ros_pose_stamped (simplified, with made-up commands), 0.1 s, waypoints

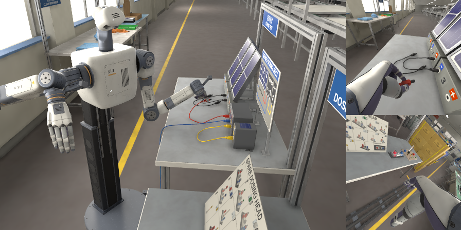R 363 -422 325, 0 0 -100, 91 -42 0, 96, tips 15 -12 123, 21 106 124, 4 106 125, -13 107 122, -28 104 102. L 231 635 99, 27 55 -79, 90 -44 0, 2, tips 15 -36 124, 15 -61 125, 6 -45 63, -10 -43 56, -22 -42 51. Base. Camera 1210 -823 863, -59 67 -45, 75 66 0
right_pose: {position: {x: 0.3632, y: -0.4220, z: 0.3253}, orientation: {x: -0.843, y: -0.538, z: -0.001, w: 0.001}}
right_gripper: {position: 0.0960}
right_thumb: {thumb_x: 0.0149, thumb_y: -0.0121, thumb_z: 0.1231}
right_index: {index_x: 0.0211, index_y: 0.1057, index_z: 0.1242}
right_middle: {middle_x: 0.0040, middle_y: 0.1063, middle_z: 0.1253}
right_ring: {ring_x: -0.0125, ring_y: 0.1067, ring_z: 0.1216}
right_little: {little_x: -0.0281, little_y: 0.1044, little_z: 0.1022}
left_pose: {position: {x: 0.2306, y: 0.6348, z: 0.0993}, orientation: {x: -0.804, y: -0.499, z: -0.274, w: 0.171}}
left_gripper: {position: 0.0017}
left_thumb: {thumb_x: 0.0150, thumb_y: -0.0363, thumb_z: 0.1241}
left_index: {index_x: 0.0155, index_y: -0.0608, index_z: 0.1250}
left_middle: {middle_x: 0.0064, middle_y: -0.0452, middle_z: 0.0629}
left_ring: {ring_x: -0.0101, ring_y: -0.0433, ring_z: 0.0557}
left_little: {little_x: -0.0221, little_y: -0.0420, little_z: 0.0507}
base: {forward: 0.0000, left: 0.0000, turn_left: 0.000}

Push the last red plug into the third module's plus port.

right_pose: {position: {x: 0.3632, y: -0.4212, z: 0.3257}, orientation: {x: -0.842, y: -0.540, z: 0.003, w: 0.001}}
left_pose: {position: {x: 0.2699, y: 0.6660, z: 0.0859}, orientation: {x: -0.874, y: -0.360, z: -0.301, w: 0.124}}
left_gripper: {position: 0.0000}
left_thumb: {thumb_x: 0.0186, thumb_y: -0.0653, thumb_z: 0.1104}
left_index: {index_x: 0.0216, index_y: -0.0326, index_z: 0.1119}
left_middle: {middle_x: 0.0063, middle_y: -0.0452, middle_z: 0.0628}
left_ring: {ring_x: -0.0102, ring_y: -0.0435, ring_z: 0.0556}
left_little: {little_x: -0.0215, little_y: -0.0415, little_z: 0.0510}
base: {forward: -0.0003, left: 0.0003, turn_left: 0.000}
